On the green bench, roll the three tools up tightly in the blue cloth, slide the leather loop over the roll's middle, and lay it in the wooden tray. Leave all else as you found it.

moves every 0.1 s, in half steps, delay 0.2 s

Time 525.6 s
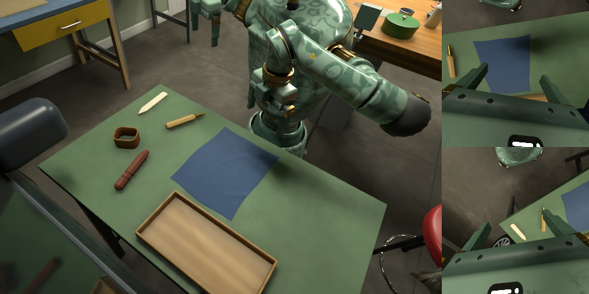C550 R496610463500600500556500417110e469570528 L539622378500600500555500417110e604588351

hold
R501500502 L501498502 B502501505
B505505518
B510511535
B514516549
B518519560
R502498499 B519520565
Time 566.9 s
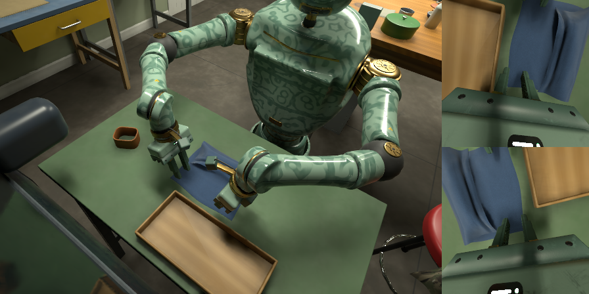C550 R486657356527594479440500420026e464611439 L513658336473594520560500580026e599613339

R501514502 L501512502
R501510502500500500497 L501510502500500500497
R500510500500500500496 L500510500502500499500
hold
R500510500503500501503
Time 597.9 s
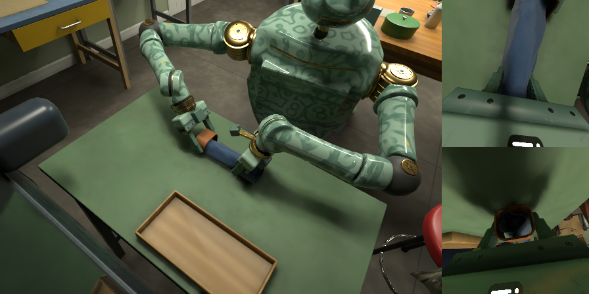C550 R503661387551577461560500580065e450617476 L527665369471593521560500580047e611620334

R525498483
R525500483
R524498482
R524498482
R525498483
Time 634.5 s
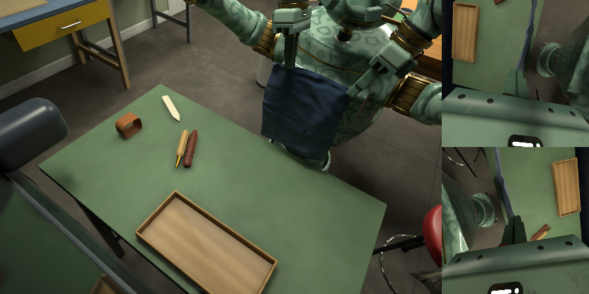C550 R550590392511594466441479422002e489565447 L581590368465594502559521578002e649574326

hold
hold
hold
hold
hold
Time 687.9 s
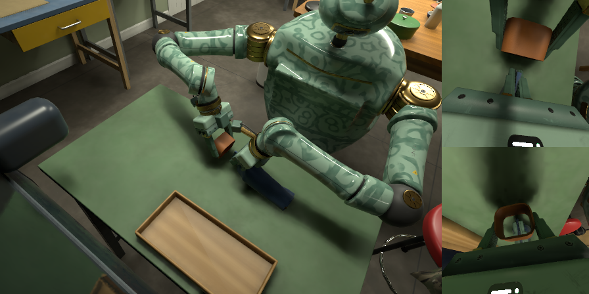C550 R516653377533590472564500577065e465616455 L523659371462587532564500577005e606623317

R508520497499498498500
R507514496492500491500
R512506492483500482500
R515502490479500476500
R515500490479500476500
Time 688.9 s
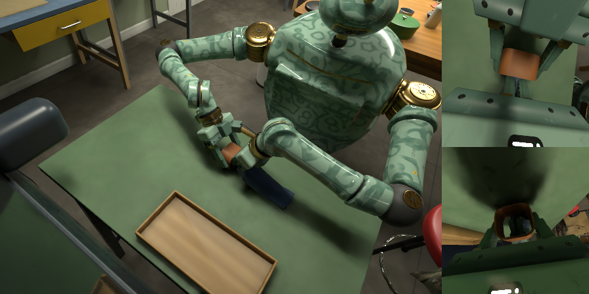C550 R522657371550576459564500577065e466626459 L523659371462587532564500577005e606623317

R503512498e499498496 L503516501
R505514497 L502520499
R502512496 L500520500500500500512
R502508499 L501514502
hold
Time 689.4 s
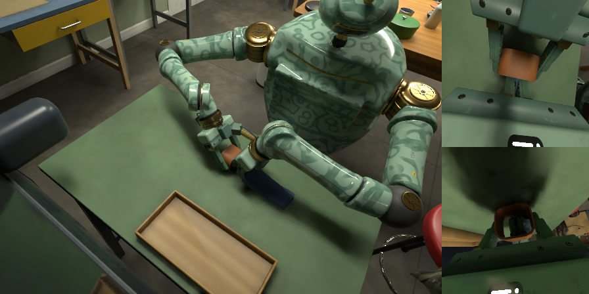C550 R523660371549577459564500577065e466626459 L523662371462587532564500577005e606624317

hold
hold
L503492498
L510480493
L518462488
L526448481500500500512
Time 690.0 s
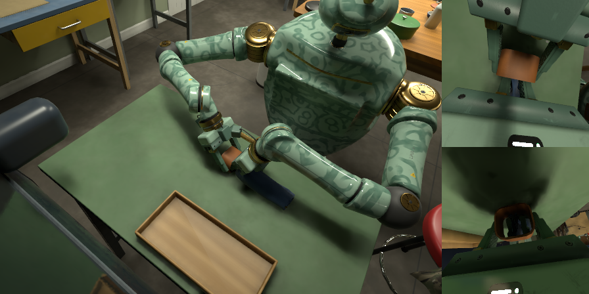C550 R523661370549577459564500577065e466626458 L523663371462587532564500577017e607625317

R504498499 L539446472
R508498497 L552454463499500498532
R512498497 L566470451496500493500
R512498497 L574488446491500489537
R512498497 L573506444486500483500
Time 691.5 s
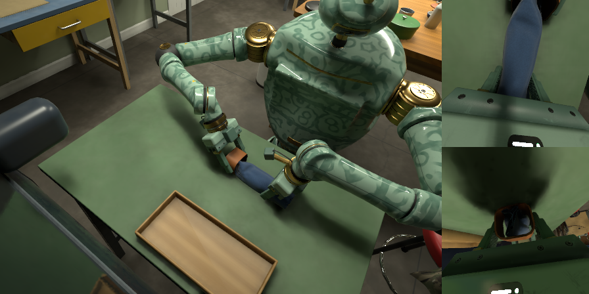C550 R526661369549577459564500577065e466627455 L548665350474594522564500577052e629618309

hold
L502502499502500499504
hold
hold
hold
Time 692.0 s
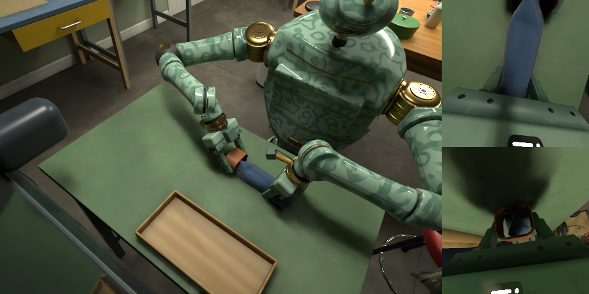C550 R526661369549577459564500577065e466627455 L549665350473594522564500577052e630618309

R500498500500500500504 L502500499
R502498499 L502496499501500502500
R510498493 L500494500502500503500
R520498487 L501492502503500505500
R522500483500500500504 L501494502
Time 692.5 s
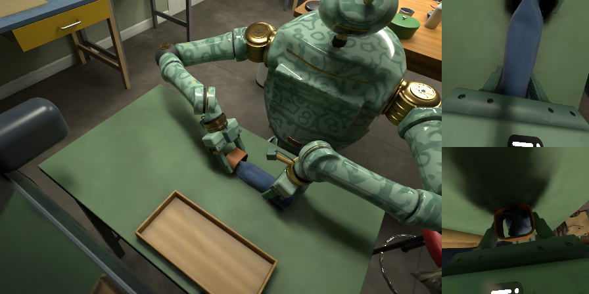C550 R526661369549577459564500577066e466627455 L549665350473594523564500577052e631618309

R524500482
R524498482
R522498483
R522498483
R524498482
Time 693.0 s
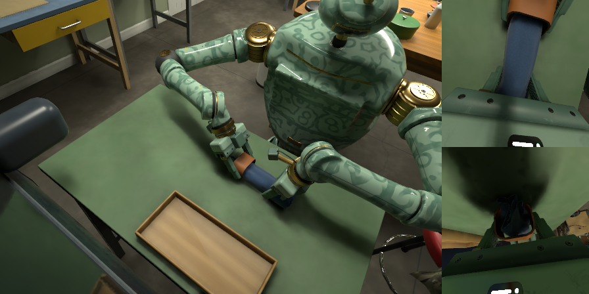C550 R532661364550577459564500577066e467628448 L549664350471593524564500577052e632619309

R526498481
R527498480
R531498477
R532498476
R532498476
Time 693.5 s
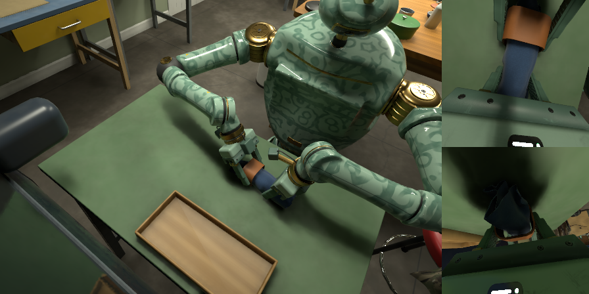C550 R539661358549577459564500577066e469630440 L549664350471593524564500577052e632619309

R531498477
R519496485
R508496494
hold
hold
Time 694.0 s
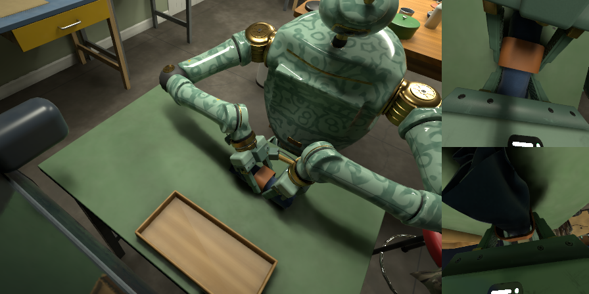C550 R545661353549577459564500577066e473631430 L549664350471593524564501577052e632619309

R500482500 L500486500
R498468497e495478496 L497472499
R494460494 L494464494
R491460489 L491464489
R486460483 L487462484
R485462481 L485464481
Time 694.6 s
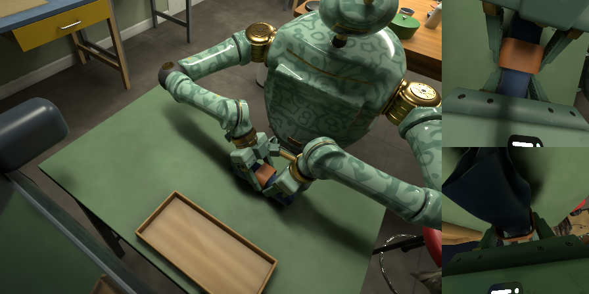C550 R545656352549577459564500577066e472627429 L548659349471593524564501577052e631616308

R489474488 L489478488
L495492496
R501496502 L500500500502500499506
R501496502
hold
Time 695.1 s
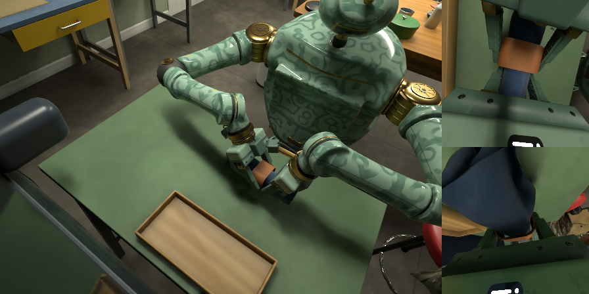C550 R542649349549577459564500577066e472624427 L546652346471593524564501577049e629612308

hold
hold
hold
R477490472498498501500 L477494472497498499500
R452482443497498502500 L454486442496496501500
R441480429495498503500 L444484429497496502500
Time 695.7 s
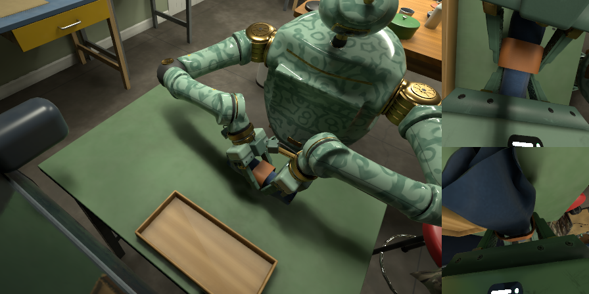C550 R542649349550577459564500577066e472624427 L546652346471592525565500576049e629612308

R441480429495498503500 L444484429497496502500
R441482429495496503500 L444486429497496502500
R438486428495498503500 L441490426495496503500
R436492425493498504500 L439496423493496504500
R435496423493498504500 L438498421493496504500
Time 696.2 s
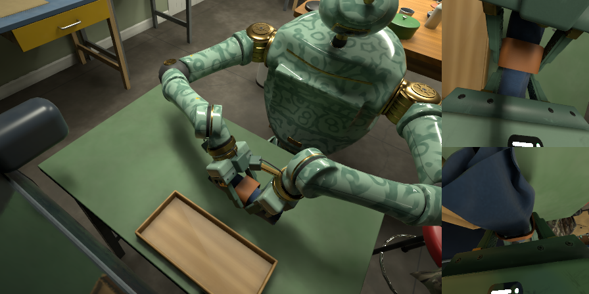C550 R528645331550577459561502579066e475620419 L531648329469593522562502578049e620608310

R435498423493498504500 L435502421493496504500
R435500423494500506500 L436504422495496503500
R442510431494500506500 L444514429495496503500
R451522444493500504500 L453526440495496503500
R472538468495500503500 L474542464
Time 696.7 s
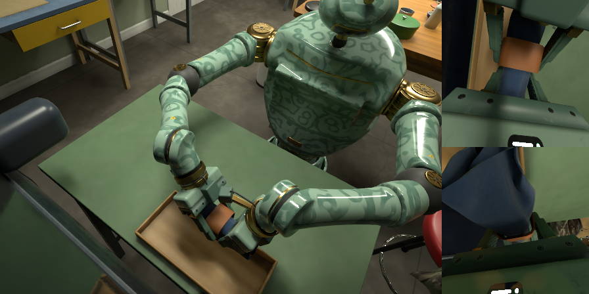C550 R511645311549576458559507581066e485615405 L514648308466592517560507580048e603606317

R489546491 L492550488
R503540505502500499500 L505544504499498498500
R507528510503500498500 L509532511502498496500
R509522513505498497500 L511524512506498494500
R509518513505498497500 L511522512507500496500
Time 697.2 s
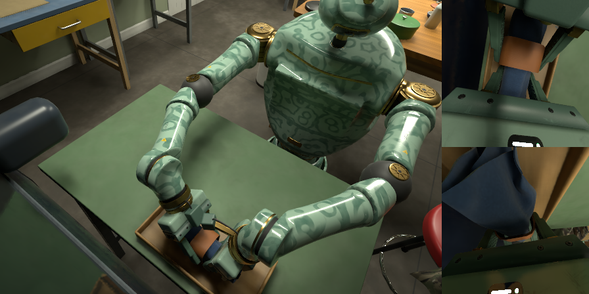C550 R504655303548576456558509581066e494617398 L508658300464592515558510581048e594610322

R506510508 L507514507503500498500
hold
R501500502500500500500 L502502503
hold
hold
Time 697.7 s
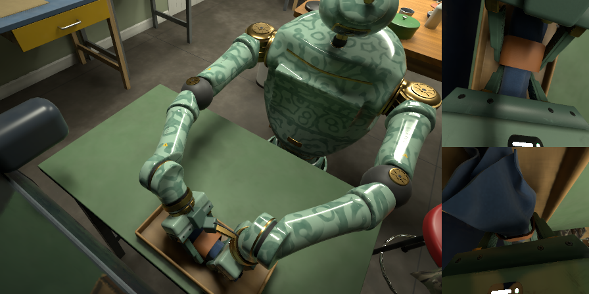C550 R506659305550577459558505581066e493619398 L510662302466592518558506581048e595612322

hold
hold
L500500500500500500514
R500500500500500500510 L500498500500500500528
R500500500500500500506 L501496502
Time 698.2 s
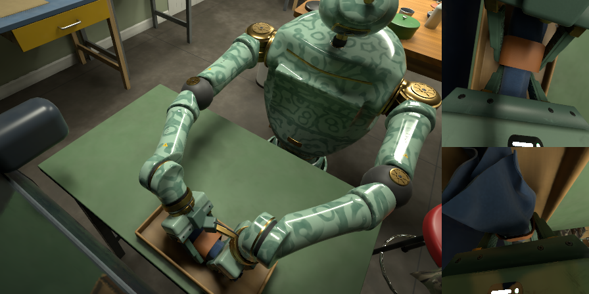C550 R506659305550577460558505581066e494619398 L510662302466592518558506581048e595612321

R501498502498500501512 L503488501
R501494502 L512464497
R499490503 L524440493
R499464506 L537430495
R498436511 L547430498500500500503
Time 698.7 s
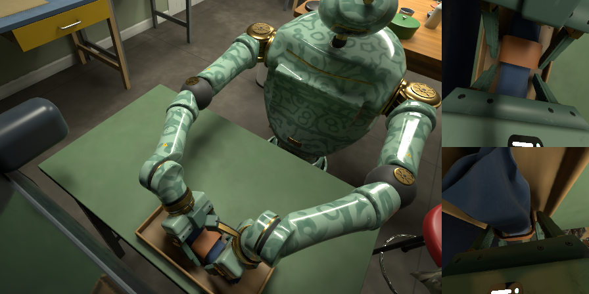C550 R506659305550577459558505581086e493619398 L511657302466592518558506581076e596611321

R496422519 L560430508
R499422532 L570430516e576474469
R504424550 L577430518e579476474
R509426568 L573436519
R511428579 L548460514
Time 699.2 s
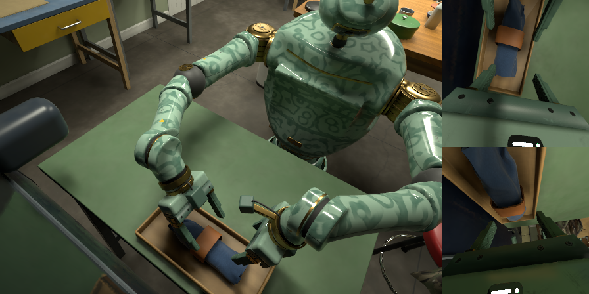C550 R505642310549577459558506581086e488612403 L527639303466593517558506581079e612602313

R512434576 L519486507
R508458548
R505484518
hold
hold
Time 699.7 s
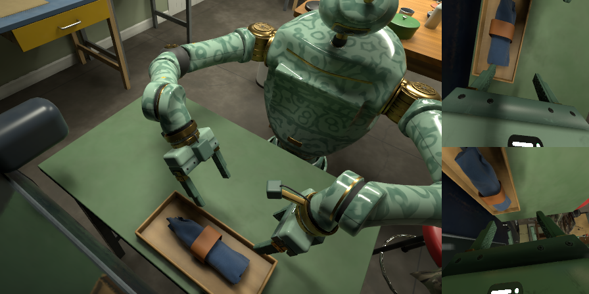C550 R507627326549577459558506581086e476607418 L535632305466593517558506581079e622599311

hold
hold
hold
L499498503
hold
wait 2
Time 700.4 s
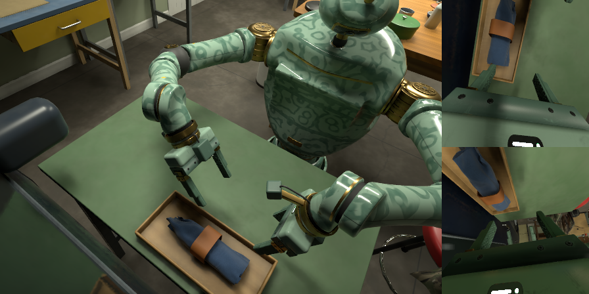C550 R508627326550577459558506581086e476607418 L535633305466593518558505581079e622599311

hold
hold
hold
hold
hold
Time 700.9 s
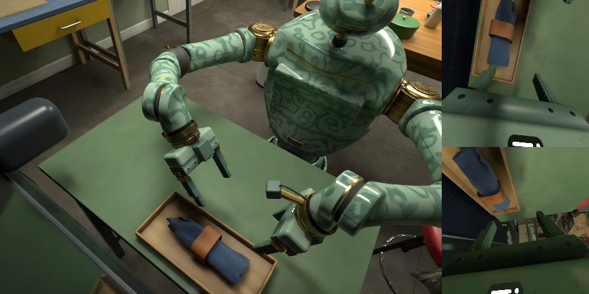C550 R508627326550577459558506581086e476607417 L534632305466593518558506581079e622599311

hold
hold
hold
hold
hold
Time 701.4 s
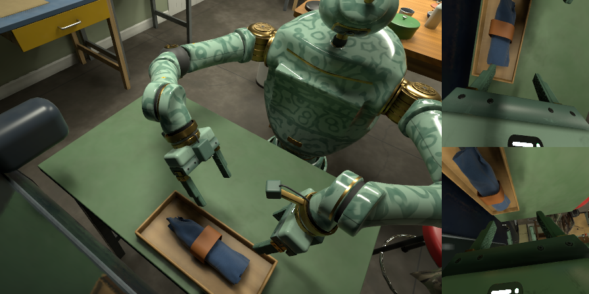C550 R508627326550577459558506581086e476607417 L534632305466593518558506581079e622599311

done
